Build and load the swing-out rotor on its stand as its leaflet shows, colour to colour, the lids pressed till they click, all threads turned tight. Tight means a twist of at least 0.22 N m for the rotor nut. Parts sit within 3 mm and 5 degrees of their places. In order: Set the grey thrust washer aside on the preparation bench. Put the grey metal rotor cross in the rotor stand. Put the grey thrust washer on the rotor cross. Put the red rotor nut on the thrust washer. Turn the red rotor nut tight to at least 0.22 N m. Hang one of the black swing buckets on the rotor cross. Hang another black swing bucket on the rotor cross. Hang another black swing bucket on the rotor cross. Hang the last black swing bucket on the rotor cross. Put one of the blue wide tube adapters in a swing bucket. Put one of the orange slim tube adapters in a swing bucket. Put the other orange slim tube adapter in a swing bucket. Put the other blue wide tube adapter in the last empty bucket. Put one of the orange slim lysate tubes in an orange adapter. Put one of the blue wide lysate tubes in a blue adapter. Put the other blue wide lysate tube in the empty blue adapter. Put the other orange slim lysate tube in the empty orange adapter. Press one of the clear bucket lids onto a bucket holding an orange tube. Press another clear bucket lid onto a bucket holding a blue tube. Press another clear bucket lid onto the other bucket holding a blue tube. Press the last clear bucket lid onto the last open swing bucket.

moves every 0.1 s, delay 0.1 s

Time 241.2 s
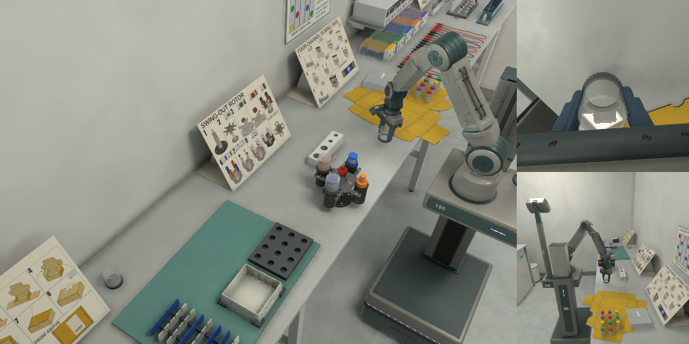C544 R629809626499600500459500591048e644681575

R471465461500541500500
R472472463500542500500
R472475463500542500500e500493458
R472477463500542501500e500495461
R472478464499542501500
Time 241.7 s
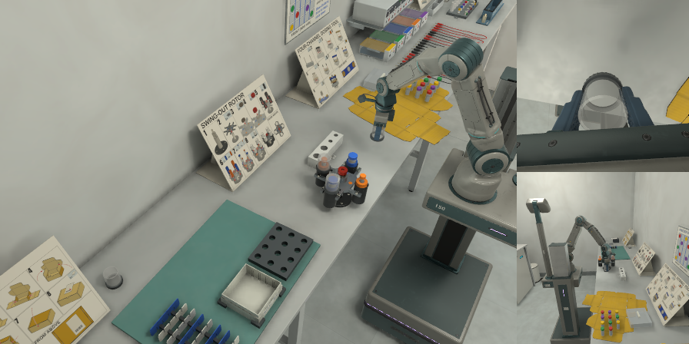C544 R615792607500600501529499596048e645673550

R472479464499542501500
R472479463500542500500
R471479460500542500500
R469479458500542501500
R466479454499541501500
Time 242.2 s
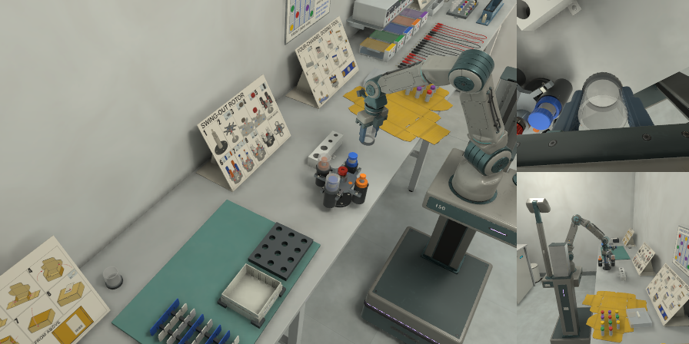C544 R599779585501600501590499543048e646672532

R464482452499538501500
R471493461499529500500e491513468
R480504474500518500500
R490506488500509500500
R497503496
